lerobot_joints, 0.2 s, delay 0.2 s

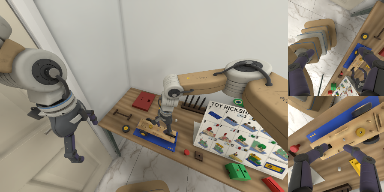R joints 96 15 -110 93 -70 4 141, 394 -154 882, 1 1 -100, 89 45 1, 34, tips 0 -26 146, 0 25 146. L joints 135 21 -98 128 -70 36 16, 269 149 1095, 0 0 -100, 100 -8 0, 100, tips 0 59 146, 0 -58 146. Torso joints 522. Base. Head -7 41. Camera 104 -11 1400, 75 -9 -66, -12 -99 0
{"right_j1.pos": 96.2, "right_j2.pos": 15.3, "right_j3.pos": -110.4, "right_j4.pos": 93.1, "right_j5.pos": -70.1, "right_j6.pos": 3.6, "right_j7.pos": 140.6, "right_grip.pos": 27, "right_thumb_x.pos": 0.0, "right_thumb_y.pos": -26.0, "right_thumb_z.pos": 146.4, "right_index_x.pos": 0.0, "right_index_y.pos": 24.8, "right_index_z.pos": 146.4, "left_j1.pos": 134.6, "left_j2.pos": 21.4, "left_j3.pos": -98.1, "left_j4.pos": 128.2, "left_j5.pos": -69.6, "left_j6.pos": 36.2, "left_j7.pos": 15.7, "left_grip.pos": 80, "left_thumb_x.pos": 0.0, "left_thumb_y.pos": 59.0, "left_thumb_z.pos": 145.8, "left_index_x.pos": 0.0, "left_index_y.pos": -58.0, "left_index_z.pos": 146.2, "t1.pos": 522.1, "forward.pos": 0.0, "left.pos": 0.0, "turn_left.pos": 0.0, "pan.pos": -7.1, "tilt.pos": 40.9}

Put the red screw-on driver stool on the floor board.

{"right_j1.pos": 99.2, "right_j2.pos": 17.9, "right_j3.pos": -115.6, "right_j4.pos": 99.4, "right_j5.pos": -65.3, "right_j6.pos": 4.1, "right_j7.pos": 103.5, "right_grip.pos": 29, "right_thumb_x.pos": 0.0, "right_thumb_y.pos": -27.3, "right_thumb_z.pos": 146.4, "right_index_x.pos": 0.0, "right_index_y.pos": 26.8, "right_index_z.pos": 146.4, "left_j1.pos": 134.2, "left_j2.pos": 21.3, "left_j3.pos": -98.3, "left_j4.pos": 128.5, "left_j5.pos": -69.4, "left_j6.pos": 35.6, "left_j7.pos": 16.0, "left_grip.pos": 80, "left_thumb_x.pos": 0.0, "left_thumb_y.pos": 59.3, "left_thumb_z.pos": 145.8, "left_index_x.pos": 0.0, "left_index_y.pos": -57.9, "left_index_z.pos": 146.3, "t1.pos": 525.1, "forward.pos": 0.0, "left.pos": 0.0, "turn_left.pos": 0.0, "pan.pos": -7.1, "tilt.pos": 40.9}
